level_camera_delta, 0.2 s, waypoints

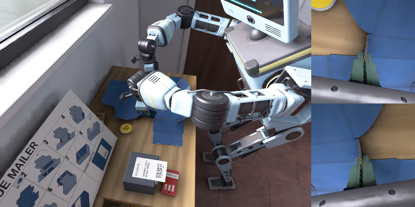R 9 669 860, 16 97 -17, 4 16 99, 2. L -10 668 626, 18 97 14, 14 -17 98, 2. Base. Camera 719, 3 70 72, 100 -4 0

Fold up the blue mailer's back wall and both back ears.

R506494507490493527498 L506494493515505526498 B500500500
